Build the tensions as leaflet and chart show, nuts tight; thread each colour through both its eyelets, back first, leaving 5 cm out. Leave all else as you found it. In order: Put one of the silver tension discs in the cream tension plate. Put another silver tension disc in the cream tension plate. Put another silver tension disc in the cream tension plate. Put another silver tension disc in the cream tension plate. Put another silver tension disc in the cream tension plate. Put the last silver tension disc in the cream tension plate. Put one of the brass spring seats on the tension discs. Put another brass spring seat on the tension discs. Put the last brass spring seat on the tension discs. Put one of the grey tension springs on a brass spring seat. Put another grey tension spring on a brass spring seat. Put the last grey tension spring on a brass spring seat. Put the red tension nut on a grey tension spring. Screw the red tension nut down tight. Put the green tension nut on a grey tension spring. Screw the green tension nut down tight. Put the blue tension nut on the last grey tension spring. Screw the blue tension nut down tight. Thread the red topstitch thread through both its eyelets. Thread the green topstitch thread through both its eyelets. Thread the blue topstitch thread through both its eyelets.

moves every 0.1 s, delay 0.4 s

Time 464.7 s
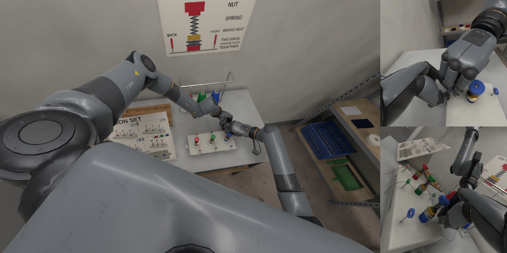C562 R558670331468588534420456540000t516540624i524549624m506544569r487542561e584616224 L554673338513591461418488444003t517467623i525440625m506456575r487460567e463568331 E522562

R509489500486503509500 L496477514499493497500t500503500i500498500
R510491498485503509500 L497475508499489495500t500504500i500497500
R510493497484504510500 L498472501499486493500
R510495495485504510500 L501470493498484492500e470501499
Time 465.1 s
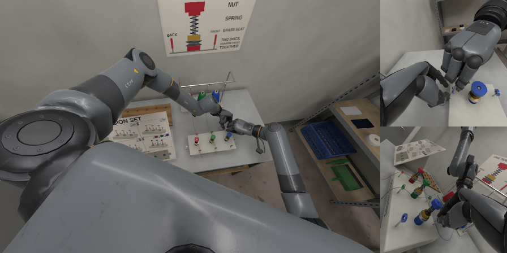C562 R560664331465589528423456545000t516540624i524549624m506544569r487542561e587615224 L553670341513591461418488444003t517467623i525440625m506456575r487460567e461563333 E522562

R510496494485504510500 L504470489498484492500e473503497
R509497493485504510500 L507471485498484492500e478506496
R508497492485504511500 L510473484497484491500e483511495
R507498491486504511500 L513474483497485491500
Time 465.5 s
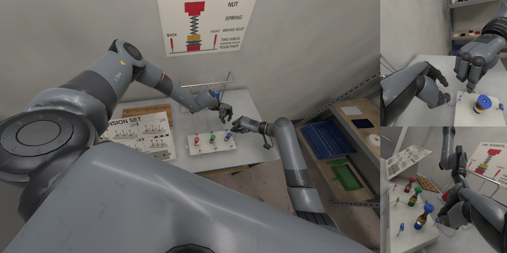C562 R564661329453588510432457559000t516540624i524549624m506544569r487542561e590613228 L553658344527589464429493430007t517471623i525437625m506456575r487460567e450561333 E522562

R506497490486504511500 L514476483497485491500
R504497489486504511500 L516478481497485490500
R504496488486504511500 L517481481497485490500
R504495486485503512500 L516484482497487491500e506521493
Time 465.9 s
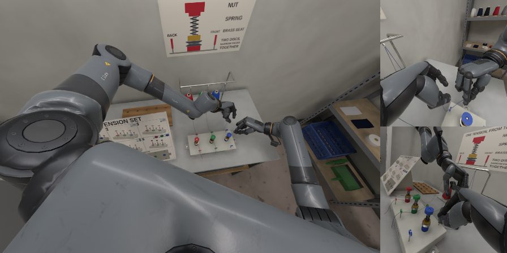C562 R567659325440579494443461572000t516540624i524549624m506544569r487542561e592611230 L557646338546583470447498415008t517471623i525437625m506456575r487460567e442565331 E522562

R503494484486503512500 L513487484498489492500e507521492
R503493484486503512500 L509492489499492495500e504518493
R502491483486502511500
R503489482485502511500
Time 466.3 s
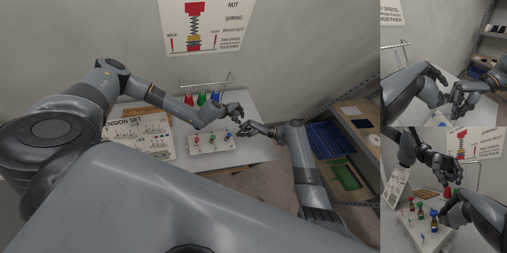C562 R569657320426566483453469583000t516540624i524549624m506544569r487542561e593611229 L565636330563575478467500405008t517471623i525437625m506456575r487460567e443574328 E522562

R505489481485502512500
R505489483487501510500
R505491486489501508500
R504494491493500506500
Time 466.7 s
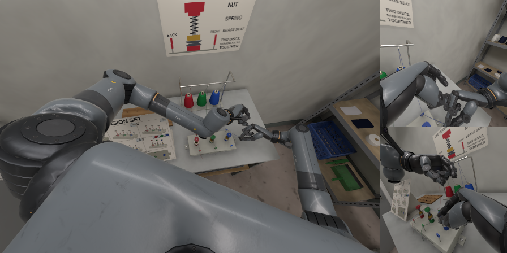C562 R569653313416547474461480590000t516540624i524549624m506544569r487542561e593611224 L568633327569571484476501403008t517471623i525437625m506456575r487460567e444579326 E522562

R501497496497500503500
hold
hold
hold
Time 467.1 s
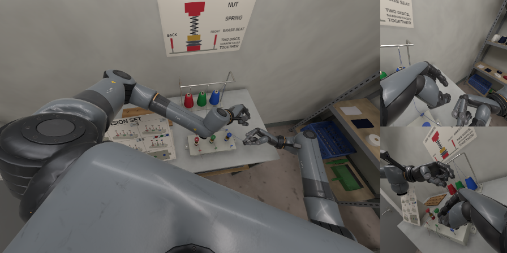C562 R572648306410529469466492594000t516540624i524549624m506544569r487542561e594611220 L568633327569571483476501403008t517471623i525437625m506456575r487460567e444579326 E522562

hold
hold
hold
hold
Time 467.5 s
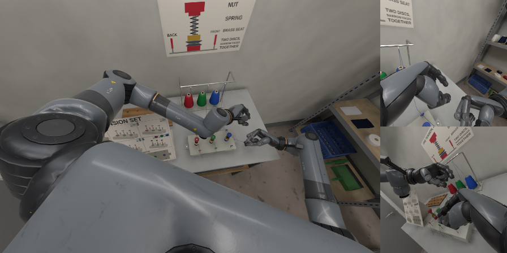C562 R572647305409528469466493594000t516540624i524549624m506544569r487542561e595611219 L568633327569571483476501403008t517471623i525437625m506456575r487460567e444579326 E522562

hold
hold
R500500500
hold
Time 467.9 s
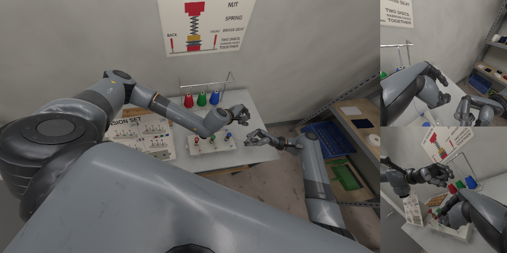C562 R572647305409528469466493594000t516540624i524549624m506544569r487542561e594611220 L568633327569571483476501403008t517471623i525437625m506456575r487460567e444579326 E522562

hold
hold
hold
hold
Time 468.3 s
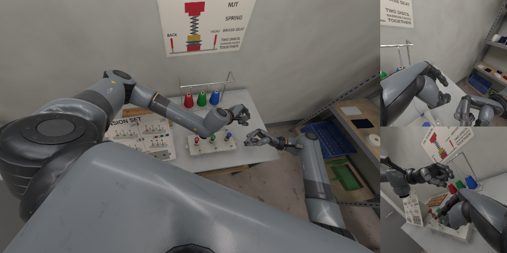C562 R572647305409528469466493594000t516540624i524549624m506544569r487542561e594611220 L568633327569571483476501403008t517471623i525437625m506456575r487460567e444579326 E522562

hold
hold
hold
hold
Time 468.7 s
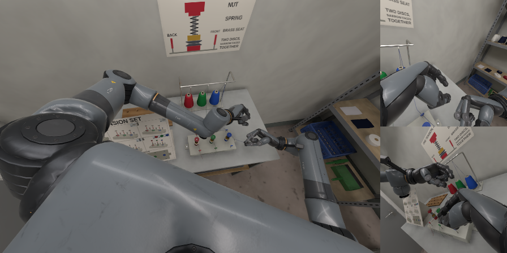C562 R572647305409528469466493594000t516540624i524549624m506544569r487542561e594611220 L568633327569571483476501403008t517471623i525437625m506456575r487460567e444579326 E522562

hold
hold
hold
hold
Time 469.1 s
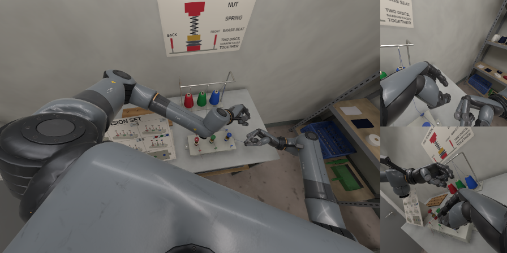C562 R572647305409528469466493594000t516540624i524549624m506544569r487542561e594611220 L568633327569571483476501403008t517471623i525437625m506456575r487460567e444579326 E522562

hold
hold
hold
hold
hold
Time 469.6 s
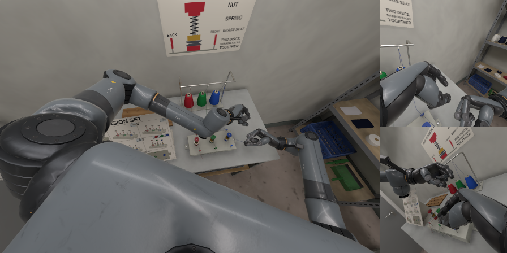C562 R572647305409528469466493594000t516540624i524549624m506544569r487542561e594611220 L568633327569571483476501403008t517471623i525437625m506456575r487460567e444579326 E522562

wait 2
L493508489502503499500
L485517478505506498500
L479525469507508498500e477527479
L476528465508509498500
L479525470507508498500
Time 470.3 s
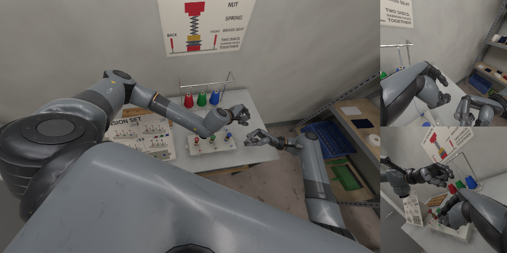C562 R572647305409528469466493594000t516540624i524549624m506544569r487542561e594611220 L568633326569571483475501403008t517471623i525437625m506456575r487460567e442580326 E522562

L486517478505506498500
L493510488503503499500
L498504497501501500500
hold
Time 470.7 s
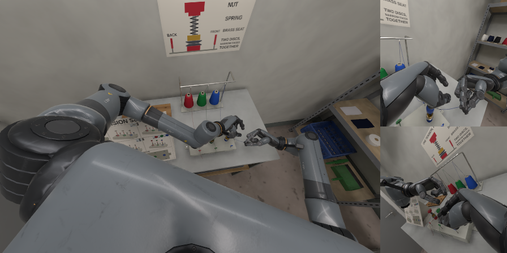C562 R572647305409528469466493594000t516540624i524549624m506544569r487542561e595611220 L559644313569571483464512407008t517471623i525437625m506456575r487460567e433590317 E522562

hold
L507503501495495501500
L514507502491491502500
L517509501489489503500e522510499
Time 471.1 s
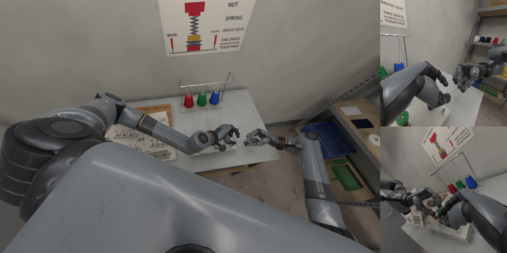C562 R572647305409528469466493594000t516540624i524549624m506544569r487542561e594611220 L556647309569570483461516409008t517471623i525437625m506456575r487460567e431592315 E522562

L517510501490490503500t500498500i500502500e523509499
L516512499494494502500i500501500e520509497
L514512497t500496499i500503499m500500498r500500498
L507507498t500500501i500501500m500500501r500501500
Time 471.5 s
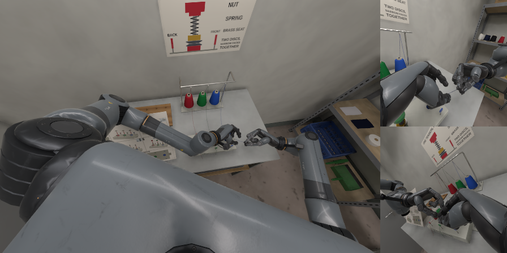C562 R572647305409528469465493594000t516540624i524549624m506544569r487542561e595611220 L560649309569570482468507405008t517471623i525437625m506456575r487460567e438595314 E522562

L502502499t500498500i500503500m500500499r500500499
Li500502500m500500498r500500498
Lt500497500i500502500m500500501r500500501
Lt500496500i500503500m500500501r500500501
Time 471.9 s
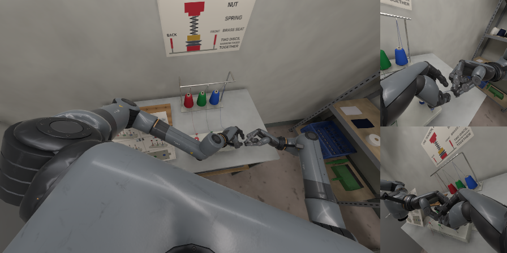C562 R572647305409528469466493594000t516540624i524549624m506544569r487542561e594611220 L566654309569570482476499403004t517468623i525439624m506456574r487460566e444598313 E522562

Lm500500502
Lt500496500i500503500
Lt500496500i500504500
Lt500496500
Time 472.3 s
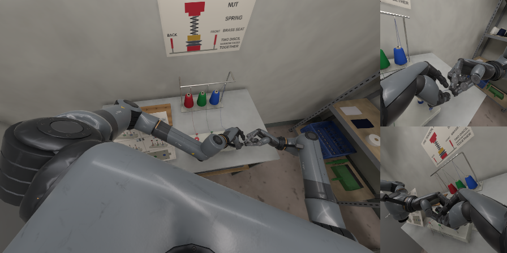C562 R572647305409528469466493594000t516540624i524549624m506544569r487542561e595611220 L567654309569570482476499403002t517467623i525441624m506456574r487460566e444598313 E522562

Lt500496500i500504500
Lt500496500i500504500
Lt500498499i500502499
Lt500496499i499504499m500500497r500500498
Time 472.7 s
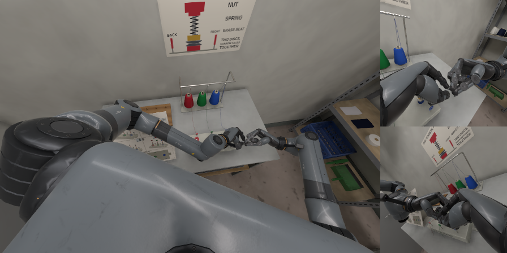C562 R572647305409528469466493594000t516540624i524549624m506544569r487542561e595611220 L567654309569570482476499403000t517462623i524445625m506456575r487460567e444598313 E522562

Lr500500497
Li500504499m500500497
Lm500500497r500500497
Lm500500497r500499498
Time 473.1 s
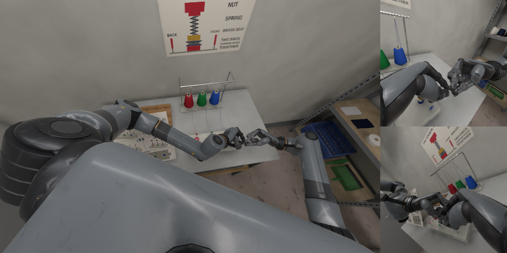C562 R572647305409528469466493594000t516540624i524549624m506544569r487542561e594611220 L567654309569570482476499403000t517459623i524448625m506456575r487460566e444598313 E522562

Lt501497499r500499498
hold
hold
hold
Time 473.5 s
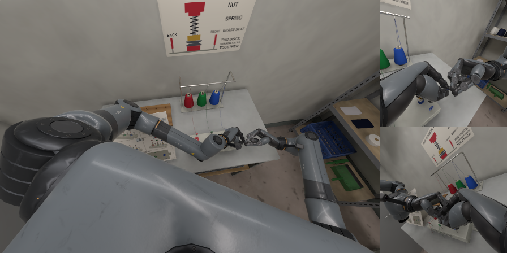C562 R572647305409528469466493594000t516540624i524549624m506544569r487542561e594611220 L567654309569570482476499403000t516458623i524449624m506456571r487460563e444598313 E522562

Rt501501499i500500499m500500501r500499501
Rt501495500i501508501m500500504r500499504
Rt501492500i501515502m500500506r500499505
Rt501492500i501511501
hold
Rr500500501
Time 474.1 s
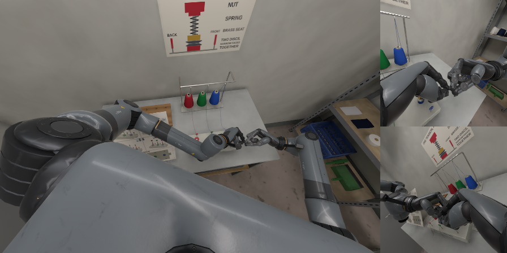C562 R572647305409528469466493594000t516539623i524550624m506544570r487541562e594611220 L567654309569570482476499403000t516458623i524449624m506456569r487459562e444598313 E522562

hold
R502499501
R511493504
R520488505499501500500
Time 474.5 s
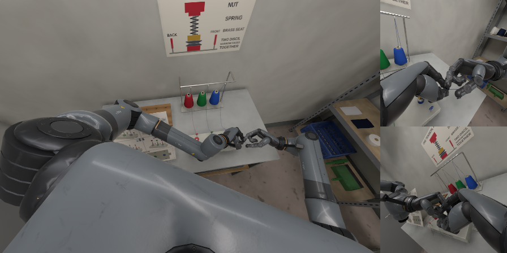C562 R572647305409528469466493594004t517531623i525561625m506544575r487540566e594611220 L567654309569570482476499403000t516458623i524449624m506456569r487459562e444598313 E522562

R522495497494503502500
R520506486489505503500
R518514479486507505500
R516515479485508506500 L500499499501500501500
R512515483485509506500 L500499500504503504500
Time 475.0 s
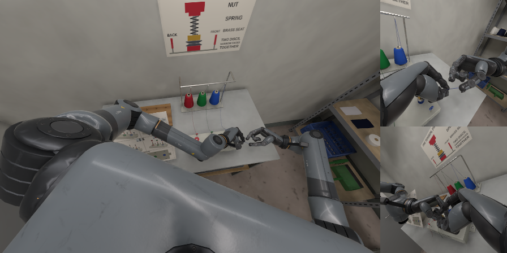C562 R577644306409527469467494594005t517531623i525561625m506544575r487540567e597609221 L567654309569570482476499403000t516458623i524449624m506456569r487459562e444598313 E522562

R508515488484509506500 L500498501507506508500
R502513493484509506500 L500498501509507511500
R498512495484509506500 L500498500510508513500e515483515
R494510497485509506500 L500498499511509514500
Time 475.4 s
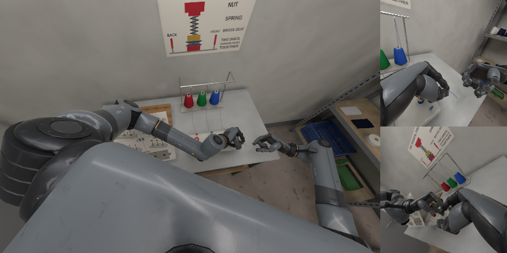C562 R585649299404514475477512596005t517531623i525561625m506544575r487540567e598609214 L567654309568572482475500403000t516458623i524449624m506456569r487459562e445597314 E522562

R492509499485509505500 L501498500510509513500
R490509500484510504500 L501499501509509513500
R490509501484510503500 L501499501509510514500e519482513
R490508500484509503500 L501499501509510514500
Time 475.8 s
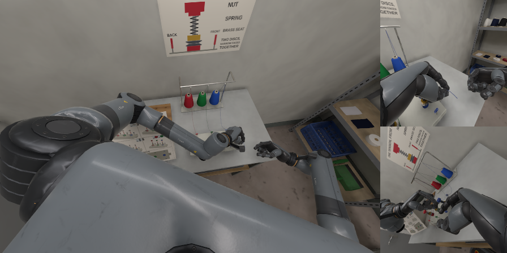C562 R585655296401500487488534593005t517531623i525561625m506544575r487540567e596609209 L566654309553584486463508407000t516458623i524449624m506456569r487459562e450591319 E522562

R490507500484509503500e499496483 L502500502509510514500
R491507499484510503500e500494484 L503500502508511514500
R491508499484510503500 L502501502507512514500
R491507498484509503500 L502501503506512513500
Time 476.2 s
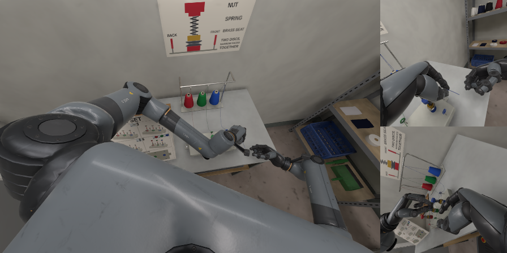C562 R581658296400492503498555584005t517531623i525561625m506544575r487540567e594609202 L566654310533594493448512415000t516458623i524449624m506456569r487459562e458584324 E522562

R492506498484509502500 L502501503506512513500
R492507498483509502500 L502500503506512513500e520480505
R493506498483509502500 L502500502505513512500
R494506497483509502500 L502501503505513512500
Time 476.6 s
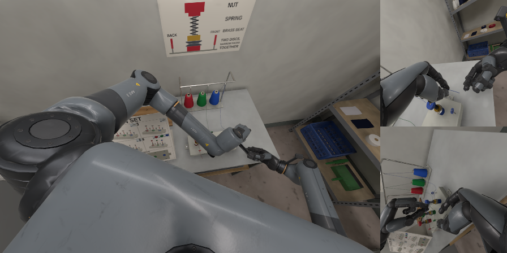C562 R577662297402490519505573568005t517531623i525561625m506544575r487540567e593607195 L566655311513599500432509427000t516458623i524449624m506456569r487459562e466577327 E522562

R494505497483509502500 L502501503505514512500
R494505497483509502500 L501501503505514512500
R494505497483509502500 L501501503504514511500e517482499
R495505497483509502500 L501502503504515510500
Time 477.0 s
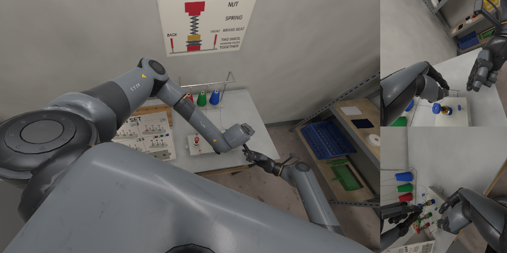C562 R574664296406493534510588546005t517531623i525561625m506544575r487540567e595604189 L566655313495600508419500442000t516458623i524449624m506456569r487459562e474568329 E522562

R496504497483509502500 L500503502505515510500
R495503498483509502500 L499504502505515510500
R495503499484509502500 L498505502505514509500
R496502500483508502500 L497509503504511507500
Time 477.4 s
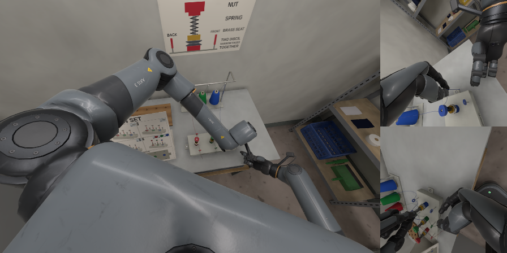C562 R572667296412501548512597521005t517531623i525561625m506544575r487540567e597601187 L566656315481596518409489460000t516458623i524449624m506456569r487459562e481562328 E522562

R496502500483508502500 L496513505502506504500
R495501501484509502500 L495516506
R493501503485508501500 L495516506e499507499
R489502508490505501500 L496510503
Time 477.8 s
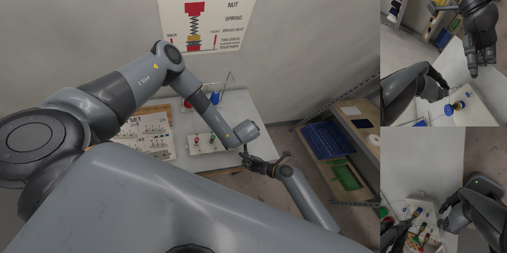C562 R570669295419511557510599495005t517531623i525561625m506544575r487540567e599599187 L565658316472591530405478479000t516458623i524449624m506456569r487459562e485558327 E522562

R486504511
R491503508
R497501502
hold
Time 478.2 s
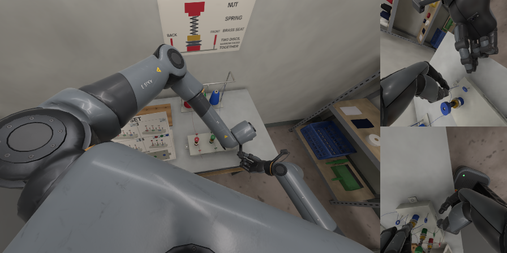C562 R568670296426523563505596471005t517531623i525561625m506544575r487540567e600600190 L563664318471590532405476482000t516458623i524449624m506456569r487459562e486561326 E522562

hold
hold
hold
L500499502500501501500
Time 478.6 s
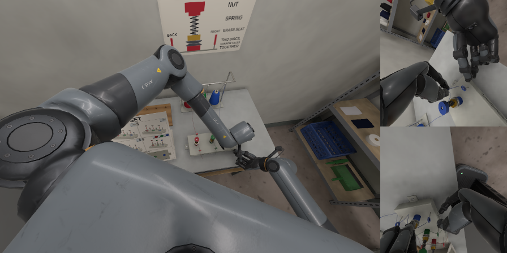C562 R565671299426523563504595470005t517531623i525561625m506544575r487540567e599602191 L563664318471590532405476482000t516458623i524449624m506456569r487459562e485561326 E522562

L499499504501502503500
L499501502501503508500
L500503500502504511500
R500500500 L500503499502504511500
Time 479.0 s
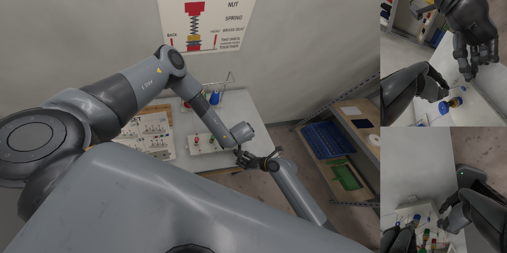C562 R565671299426523563504595470005t517531623i525561625m506544575r487540567e599602191 L563664319471590532405476483000t516458623i524449624m506456569r487459562e486561326 E522562

L500502499501503510500
L500501500
hold
L499500500
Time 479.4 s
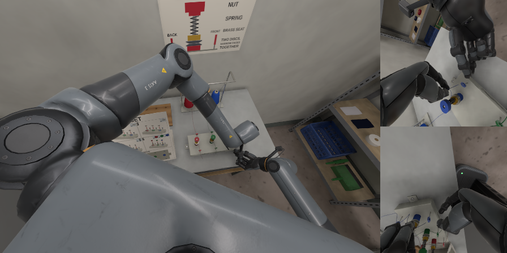C562 R565671299426523563504595470005t517531623i525561625m506544575r487540567e599602191 L562665319461585536408463487000t516458623i524449624m506456569r487459562e491559324 E522562

hold
L500500500501500501500
L499504500501501503500
L499507499500502504500
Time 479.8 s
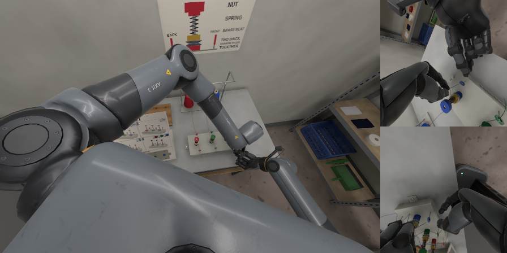C562 R565671299426523563504595470005t517531623i525561625m506544575r487540567e599602191 L562665319457583536410459488000t516458623i524449624m506456569r487459562e494558323 E522562

L499506496500502503500
L499504494
L499504494
L499505494
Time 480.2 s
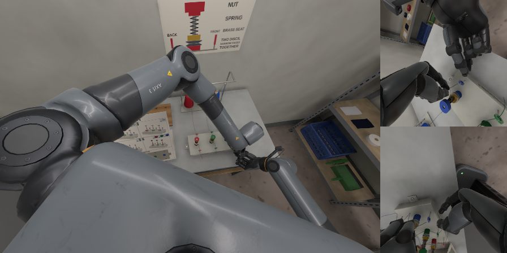C562 R565671299426523563504595470005t517531623i525561625m506544575r487540567e599602192 L562667319455581537411456489000t516458623i524449624m506456569r487459562e495559322 E522562

L498506493
L497508492
L497510492e497513498
L498510493e495516498
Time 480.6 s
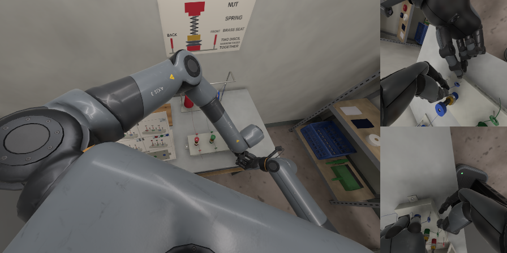C562 R565671299426523563504595470005t517531623i525561625m506544575r487540567e599602191 L562669317454580538411455490000t516458623i524449624m506456569r487459562e496561320 E522562

L498506496e496510499
hold
hold
hold
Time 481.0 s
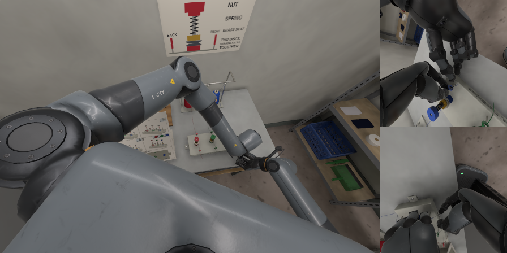C562 R565671299426523563504595470005t517531623i525561625m506544575r487540567e599602192 L560673313454580538412454490000t516458623i524449624m506456569r487459562e495566319 E522562

hold
R498500502496505501500
R495500505493511501500
R493501506493511501500
R492502507494509501500
R492505508496505501500
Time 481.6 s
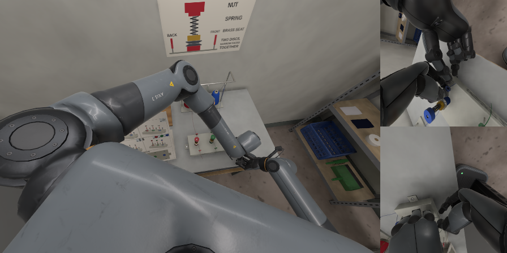C562 R565671299427524564504595469005t517531623i525561625m506544575r487540567e598602192 L560673313454580538411455490000t516458623i524449624m506456569r487459562e495567319 E522562

R491506508
R495504505
hold
Ri500502500
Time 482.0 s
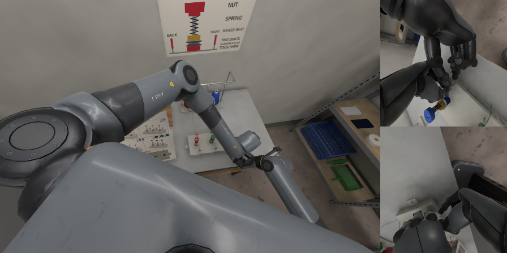C562 R563672302436529571497592460005t517531623i525561625m506544575r487540567e595606193 L560673313454580538411455490000t516458623i524449624m506456569r487459562e495567319 E522562

Rt500503500i500498500
Rt500505500i500496500
hold
R499500500t500504500i500496500
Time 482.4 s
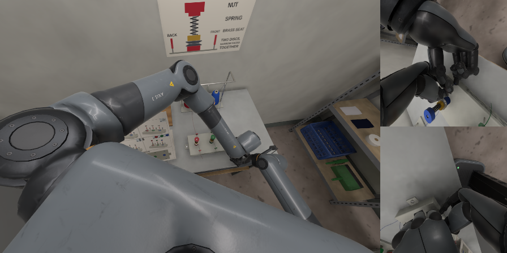C562 R561673304436529571496591459004t517531623i525560625m506544575r487540567e594607195 L560673313454580538411455490000t516458623i524449624m506456569r487459562e495567320 E522562

Rt500504500i500496500
Rt500504500i500495500
Rt500504500
Rt500504500i500495499
